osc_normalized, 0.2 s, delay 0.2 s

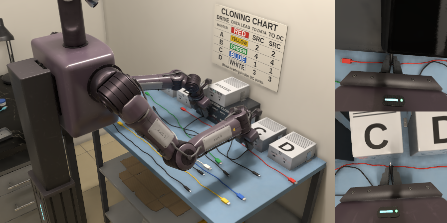R 652 -254 38, 42 1 -91, 0 -100 0, 9. L 677 57 39, 40 0 -92, 0 -100 -1, 9. Base. Camera -398 -1091 995, 51 69 -52, 80 -60 -1

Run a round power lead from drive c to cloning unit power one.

[-0.084, 0.078, -0.003, 0.000, 0.000, 0.000, 1.00, -0.038, -0.002, -0.004, 0.000, 0.000, 0.000, 1.00, 0.005, 0.000, 0.000]
